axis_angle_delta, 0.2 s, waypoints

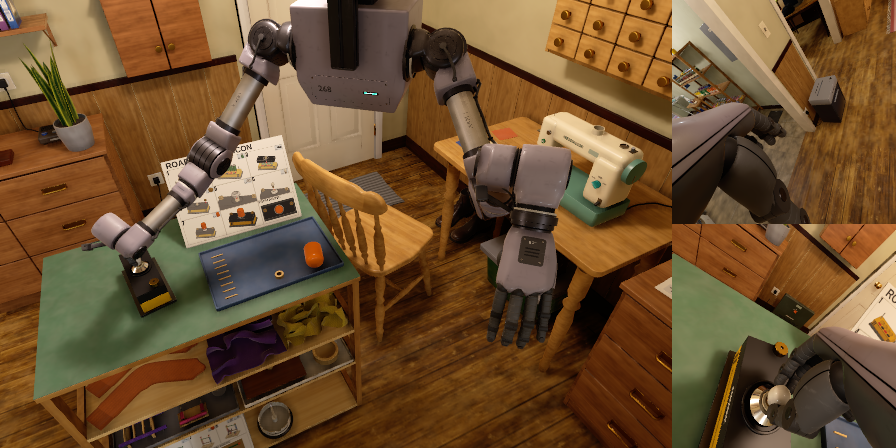R 420 -580 125, 1 0 -100, -84 -54 -1, 19, tips 15 29 124, 22 64 125, 5 63 125, -12 42 56, -28 39 51. L 593 424 470, 0 0 -100, -100 0 0, 96, tips 15 12 123, 26 -105 124, 5 -106 125, -16 -106 122, -40 -102 103. Base. Camera 1105 357 1050, -71 -29 -65, -34 94 -5

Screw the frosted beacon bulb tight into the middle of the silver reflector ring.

right position: -0.2 0.0 0.0; rotation: -0.01 0.88 0.47 0.4; gripper: 0.4; thumb: 0.0 0.6 -0.2; index: 0.0 -0.3 -0.1; middle: 0.0 -0.2 -0.1; ring: 0.0 0.1 -0.1; little: 0.0 0.1 0.0
left position: 0.0 0.0 0.0; rotation: -0.99 0.13 0.07 0.1
base: 0.0 0.0 0.0
